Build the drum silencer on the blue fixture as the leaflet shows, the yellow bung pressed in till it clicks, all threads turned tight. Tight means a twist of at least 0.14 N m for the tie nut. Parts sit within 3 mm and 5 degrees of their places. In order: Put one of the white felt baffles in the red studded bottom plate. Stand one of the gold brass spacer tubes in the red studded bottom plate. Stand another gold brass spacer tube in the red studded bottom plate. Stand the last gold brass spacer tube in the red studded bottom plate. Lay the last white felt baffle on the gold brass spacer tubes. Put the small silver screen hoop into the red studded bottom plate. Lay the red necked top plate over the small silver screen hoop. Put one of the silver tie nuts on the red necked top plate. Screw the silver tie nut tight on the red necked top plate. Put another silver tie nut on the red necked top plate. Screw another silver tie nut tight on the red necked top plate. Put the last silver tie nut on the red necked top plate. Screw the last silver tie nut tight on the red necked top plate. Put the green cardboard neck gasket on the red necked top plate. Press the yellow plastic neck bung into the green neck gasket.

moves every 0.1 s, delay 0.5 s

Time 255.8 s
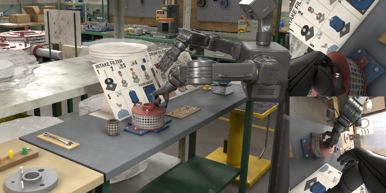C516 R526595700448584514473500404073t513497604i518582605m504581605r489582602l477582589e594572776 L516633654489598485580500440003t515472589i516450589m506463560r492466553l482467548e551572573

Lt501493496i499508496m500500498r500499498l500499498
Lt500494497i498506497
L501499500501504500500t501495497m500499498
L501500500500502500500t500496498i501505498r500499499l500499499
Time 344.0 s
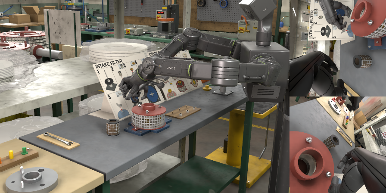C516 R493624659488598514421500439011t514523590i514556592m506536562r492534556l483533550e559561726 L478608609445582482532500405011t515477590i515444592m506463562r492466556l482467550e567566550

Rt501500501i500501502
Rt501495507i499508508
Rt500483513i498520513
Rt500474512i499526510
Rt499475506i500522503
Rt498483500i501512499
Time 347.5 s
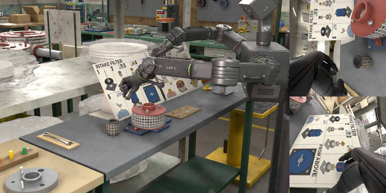C516 R516599752478593528411492455060t513490603i513587604m506536562r492534556l483533550e614561782 L478608609445582482532500405011t515477590i515444592m506463562r492466556l482467550e567566550

R548492562505505501500
R549497561505505500500
R551500560505506500500e529534494
R552503559506506500500e530532492
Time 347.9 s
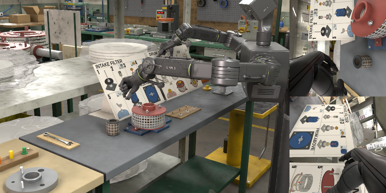C516 R528594772477592533409492460060t513490603i513587604m506536562r492534556l483533550e629571786 L478607609445582482532500405011t515477590i515444592m506463562r492466556l482467550e567566550

R554505557506506500500e530525491
R555509556505506499500e533516490
R556512554505506499500e538508488
R558515552505506499500e538505487
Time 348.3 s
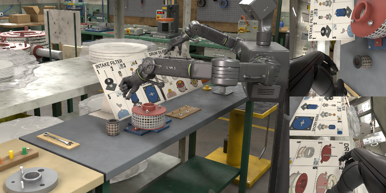C516 R542591791478590538407492465060t513490603i513587604m506536562r492534556l483533550e641581786 L478607609445582481532500405011t515477590i515444592m506463562r492466556l482467550e567566550

R558518550505505499500
R559522547505505499500
R559526545505505499500
R560530542505505499500
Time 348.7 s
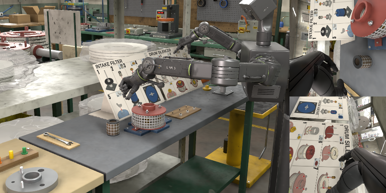C516 R557593809480587544405493470060t513490603i513587604m506536562r492534556l483533550e651590783 L478608609445582481532500405011t515477590i515444592m506463562r492466556l482467550e567566550

R559533538504505498500e524519482
R558538534504505498500e521520482
R556543531504504498500e518521482
R550550526503504499500e517521481
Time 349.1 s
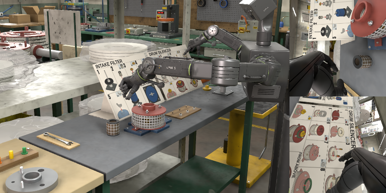C516 R574598824483585549403495475060t513490603i513587604m506536562r492534556l483533550e662593779 L478607609445582481532500405011t515477590i515444592m506463562r492466556l482467550e567566550

R545557521503503499500e514522482
R538561517502503499500e511521483
R533560513502503499500e507522484
R527552510
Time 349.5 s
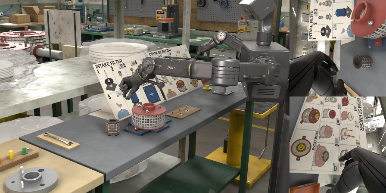C516 R592608837486583554402497479060t513490603i513587604m506536562r492534556l483533550e670598773 L478607609445582481532500405011t515477590i515444592m506463562r492466556l482467550e567566550

R520541507
R513526504501501499500
hold
hold
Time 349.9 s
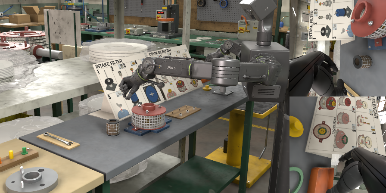C516 R606624845489582556402499483060t513490603i513587604m506536562r492534556l483533550e674605768 L478608609445582481532500405011t515477590i515444592m506463562r492466556l482467550e567566550

hold
hold
hold
R501499499
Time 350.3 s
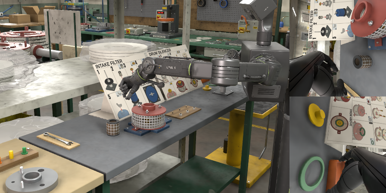C516 R613638848490581557401499484060t513490603i513587604m506536562r492534556l483533550e675610765 L478607609445582481532500405011t515477590i515444592m506463562r492466556l482467550e567566550

R501499498
hold
R501499498
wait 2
R501509498
R501519498
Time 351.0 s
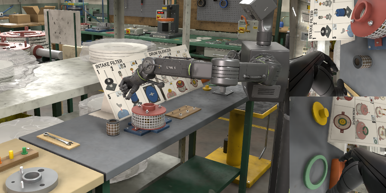C516 R614640848491581558401500485060t513490603i513587604m506536562r492534556l483533550e675610764 L478607609445582481532500405011t515477590i515444592m506463562r492466556l482467550e567566550

R501525498
R501525498
R501521499
R501518499
R501512499
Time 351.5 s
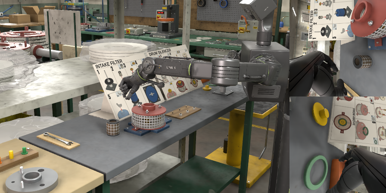C516 R614640848491581558401500485060t513490603i513587604m506536562r492534556l483533550e676610764 L478607609445582481532500405011t515477590i515444592m506463562r492466556l482467550e567566550

hold
R501502499
hold
Rt500502501i500497501
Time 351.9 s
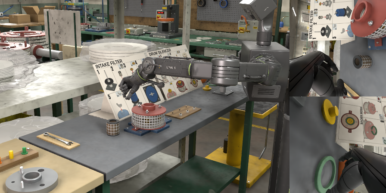C516 R614647847491581558401500485060t513490603i513587604m506536562r492534556l483533550e675613763 L478607609445582481532500405011t515477590i515444592m506463562r492466556l482467550e567566550

Rt500504501i500495501
Rt500504501
Rt500505501i500496500
Ri500499500
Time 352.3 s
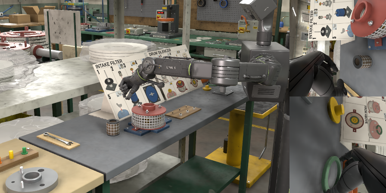C516 R614651847491581558401500485060t513490603i513587604m506536562r492534556l483533550e674614762 L478607609445582481532500405011t515477590i515444592m506463562r492466556l482467550e567566550

Rt500509503i500495501m500500498r500500498l500500499
Rm500500497l500500498
Ri500496501r500500497
Rm500500497l500500498
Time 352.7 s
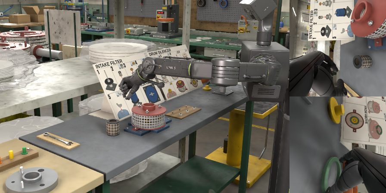C516 R614651847491581558401500485056t513491604i513583606m506536562r492534556l483533550e674614762 L478607609445582481532500405011t515477590i515444592m506463562r492466556l482467550e567566550

Rt501509502i501495501r499500498l500500498
hold
Rm500500498r500500498l500501498
hold
R501499500t500511502i500493501m500500498r500500498
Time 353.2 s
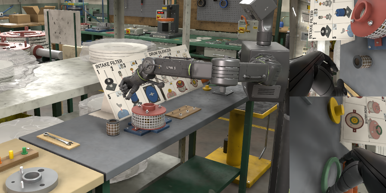C516 R614651847491581558401500485054t512492604i512582606m506536560r492534554l482533548e675614762 L478608609445582481532500405011t515477590i515444592m506463562r492466556l482467550e567566550

R501495500t500512503i500492502m500501498r500501498l500501499
R501491500
R500484499
R499478499t500512502i501491501m500501498r500501498l500501498
R495466496500498500500e502491504
R488456494500497500500
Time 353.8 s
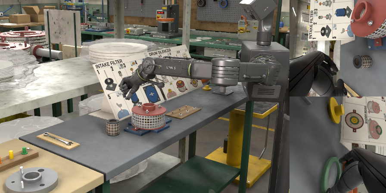C516 R614651847491581558401500485054t513493604i512581606m506536556r492534550l482534545e674614762 L478608609445582481532500405011t515477590i515444592m506463562r492466556l482467550e567566550

R479444490500495500500
R472437486500494500500
R467433483500493500500t500510502i500489502
R464432480500492500500e490477518
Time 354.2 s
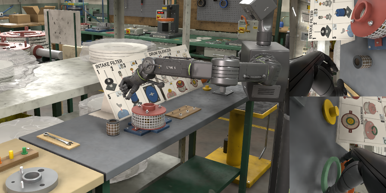C516 R614646847491581558401500485053t513494605i513582606m506538553r492536548l482535543e675612763 L478607609445582481532500405011t515477590i515444592m506463562r492466556l482467550e567566550

R461434477500491501500e485479519
R458438474500490501500e483477520
R454445470500488500500e484472519
R449453465500487500500e482471519
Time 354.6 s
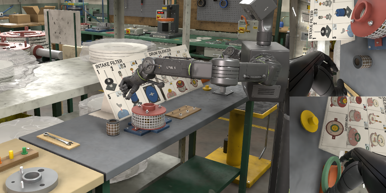C516 R608630845489581557402500480053t513495605i513582606m506538553r492536547l482536543e675608766 L478607609445582481532500405011t515477590i515444592m506463562r492466556l482467550e567566550

R446460460500486500500e479475518
R444465456500485501500
R444469452500484501500
R445472450500483501500
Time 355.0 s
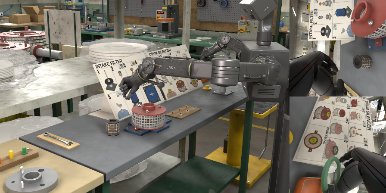C516 R595610838483581556404500471053t512494605i513582606m506538553r492536547l482536543e672600771 L478607609445582481532500405011t515477590i515444592m506463562r492466556l482467550e567566550

R446477447500483500500
R447483445500483500500
R449487442500482500500
R450490440499482501500
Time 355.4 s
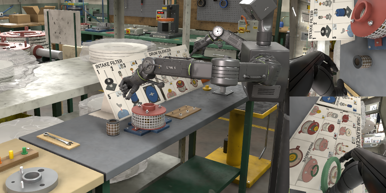C516 R579598826475581553410500457053t512494605i513582606m506538553r492536547l482536543e666592777 L478608609445582481532500405011t515477590i515444592m506463562r492466556l482467550e567566550

R452493438499482501500
R453496437499482501500
R455501436500481500500
R456505435500481500500
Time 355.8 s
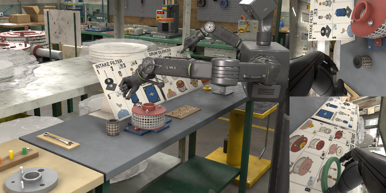C516 R561591810467581548418501442053t512494605i513582606m506538553r492536547l482536543e657587781 L478607609445582481532500405011t515477590i515444592m506463562r492466556l482467550e567566550

R458510434500481500500t501511502i499490502
R460513433500481501500
R462516433499481501500
R464517432499481501500
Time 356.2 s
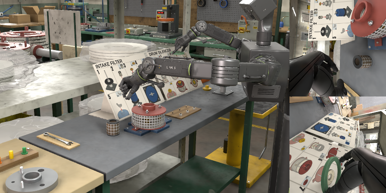C516 R546589792458581541430500428053t512494605i513582606m506538553r492536547l482536543e648581784 L478607609445582481532500405011t515477590i515444592m506463562r492466556l482467550e567566550

R466517431499481501500e455485496
R467518430500481501500e453484494
R469517430500482501500
R471517430500482501500
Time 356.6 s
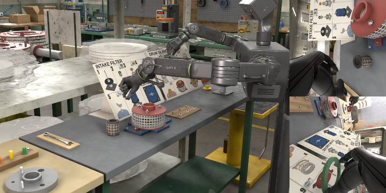C516 R533592771451581532446501416053t513494605i512582606m506538553r492536547l482536543e637576786 L478608609445582481532500405011t515477590i515444592m506463562r492466556l482467550e567566550

R472517429500482500500
R474517428499482500500
R476517426499482500500e445493478
R478517426499482501500t499511502i501490502e445495474
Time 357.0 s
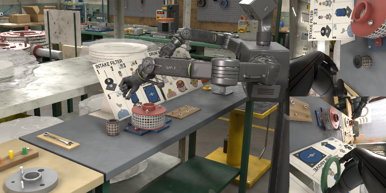C516 R521598750446581521464500407054t513494604i512581606m506538553r492536547l482536543e624572785 L478607609445582481532500405011t515477590i515444592m506463562r492466556l482467550e567566550

R480516425500482501500e446497471
R483516425500483501500e447501468
R485516424500483501500e449503465
R488516424499484501500e451505462
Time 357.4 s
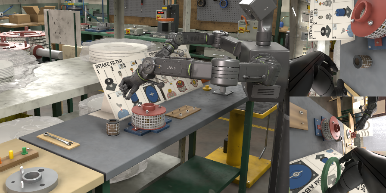C516 R513603728443581511482501402054t513494604i512581606m506538553r492536547l482536543e608568781 L478607609445582481532500405011t515477590i515444592m506463562r492466556l482467550e567566550

R491516423499484501500e453507459
R494515423499484501500e455510456
R497515423500484501500e458512454
R499515423500484501500e461512451
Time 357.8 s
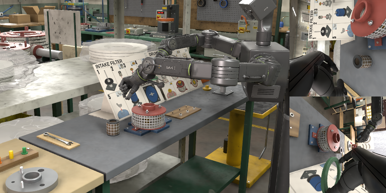C516 R506608705442582500500500400054t512493604i513581606m506538553r492536547l482536543e591567773 L478607609445582481532500405011t515477590i515444592m506463562r492466556l482467550e567566550

R502516426500485501500e465512450
R504518430499486501500e470515452
R506517442499489501500
R505515456499491501500
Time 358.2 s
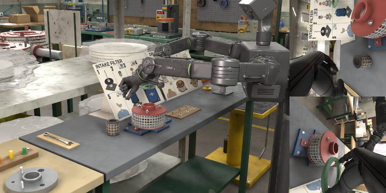C516 R503613682443582490517500401054t512493604i513581606m506538553r492536547l482536543e577568761 L478608609445582481532500405011t515477590i515444592m506463562r492466556l482467550e567566550

R504510474
R503506487
hold
hold
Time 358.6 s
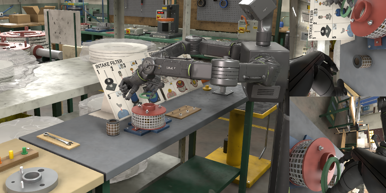C516 R504618659445582481532500405054t512493604i513581606m506538553r492536547l482536543e566572747 L478608609445582481532500405011t515477590i515444592m506463562r492466556l482467550e567566550

hold
hold
hold
R501499502
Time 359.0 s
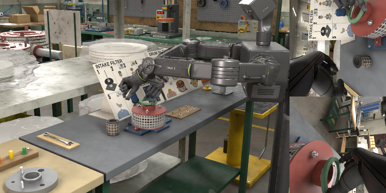C516 R505622650446581478538500407054t512493604i513581606m506538553r492536547l482536543e562575739 L478608609445582482532500405011t515477590i515444592m506463562r492466556l482467550e567566550

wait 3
R502502501500500499500
R503504501501500498500
R503506501
R502507501
R502507501
R502506501
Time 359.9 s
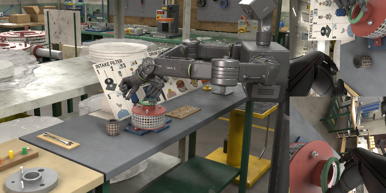C516 R505622650446581477538500408054t512493604i513581606m506538553r492536547l482536543e562575739 L478608609445582482532500405011t515477590i515444592m506463562r492466556l482467550e567566550

R502504501
hold
hold
hold
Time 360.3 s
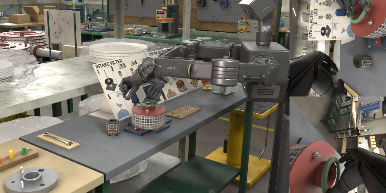C516 R505624650447582478538500408054t512493604i513581606m506538553r492536547l482536543e561576739 L478608609445582482532500405011t515477590i515444592m506463562r492466556l482467550e567566550

R501499501
hold
R501500501
R501505501t501512503i500491502
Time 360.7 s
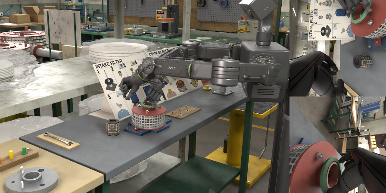C516 R505625650448582478538500408054t512493604i513581606m506538553r492536547l482536543e561577739 L478608609445582482532500405011t515477590i515444592m506463562r492466556l482467550e567566550

R501510501
R501512501
R501511501
hold
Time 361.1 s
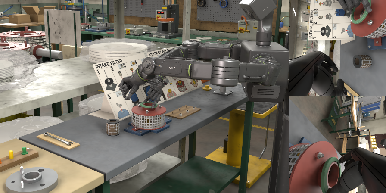C516 R505625650447582478538500408054t512493604i513581606m506538553r492536547l482536543e561577739 L478608609445582482532500405011t515477590i515444592m506463562r492466556l482467550e567566550

Rt500508502i500493501
Rt500503501i500498501
Rt500499500i500501500
R501500501t500499500
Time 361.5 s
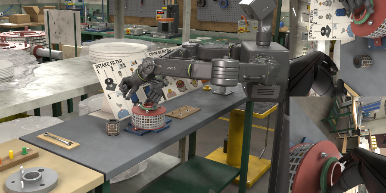C516 R505628650447582478538500408054t512494604i512581606m506538553r492536547l482536543e561578738 L478608609445582482532500405011t515477590i515444592m506463562r492466556l482467550e567566550

Rt500499500i500502500
Rt500499500i500502500
hold
hold
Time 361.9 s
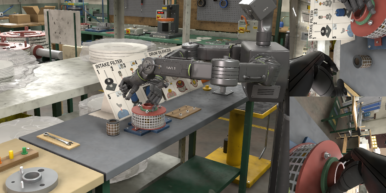C516 R505629650447582478538500408055t512492604i512582606m506538553r492536547l482536543e561580738 L478608609445582482532500405011t515477590i515444592m506463562r492466556l482467550e567566550

Rt500499500i500503499m500499504r500500501l500499503
Ri500503499m500498506r500498505
Ri500503499m500499506
Rm500500505r500499502l501499504
Ri501502500r500500502l500499503
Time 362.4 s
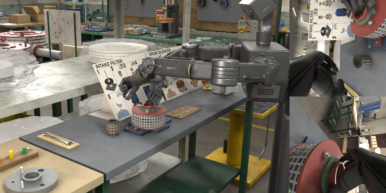C516 R505630650447582478538500408058t512491604i512584605m506538553r492536547l482536543e561580738 L478608609445582482532500405011t515477590i515444592m506463562r492466556l482467550e567566550

Rm500500503r500499502
Rr500499502l500500501
Rr500500503l501499502
hold
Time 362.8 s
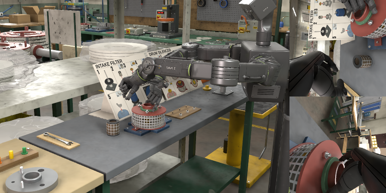C516 R505630650447582478538500408059t512490603i512587604m506536558r492534551l481535545e561580738 L478608609445582482532500405011t515477590i515444592m506463562r492466556l482467550e567566550

Rr500501501
hold
hold
hold
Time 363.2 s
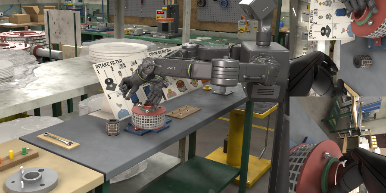C516 R505630650447582478538500408059t512490603i513588604m506536562r492533554l482533549e561580738 L478608609445582482532500405011t515477590i515444592m506463562r492466556l482467550e567566550

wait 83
R502490501e499494499
R502481501e500489500
R502471501e499484499
R502467500e501483501
R501467500e500485499
R501472500e501487500
R501481501
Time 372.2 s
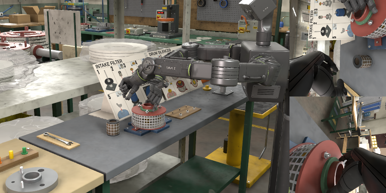C516 R505629650447582478538500408059t512490603i513588604m506536562r492534555l482533550e561579738 L478608609445582482532500405011t515477590i515444592m506463562r492466556l482467550e567566550

R501489501
hold
hold
hold
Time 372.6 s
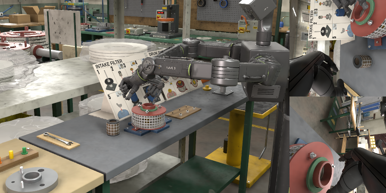C516 R505619650447582478538500408059t512490603i513588604m506536563r492534555l482533550e562574739 L478608609445582482532500405011t515477590i515444592m506463562r492466556l482467550e567566550

hold
hold
hold
hold
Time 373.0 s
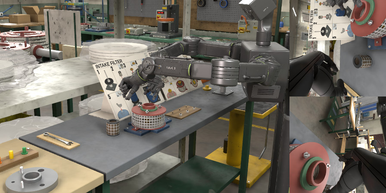C516 R505616650447582478538500408059t512490603i513588604m506536563r492534555l482533550e562572739 L478608609445582482532500405011t515477590i515444592m506463562r492466556l482467550e567566550

hold
hold
Ri501502500m499501508
Ri504502500m498508526
Ri506501500m499532539
Ri505500500m500545532
Rm501538516
Rm501524502
Rm501512499
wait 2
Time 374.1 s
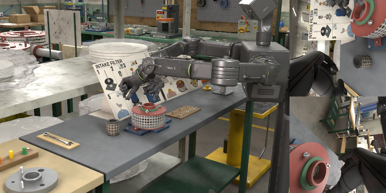C516 R505616650447582478538500408065t512490603i517589604m504546591r492534555l482533550e562572739 L478608609445582482532500405011t515477590i515444592m506463562r492466556l482467550e567566550

hold
Re499506499
Re499519500
Re499532500 Le499503501
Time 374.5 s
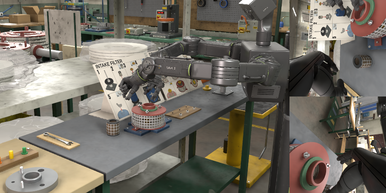C516 R505616650447582478538500408081t512490603i519586605m505587605r492534555l482533550e562572739 L478608609445582482532500405011t515477590i515444592m506463562r492466556l482467550e567566550

Re500542499
R501499501e500546495
Re501546492
hold
Re501523494
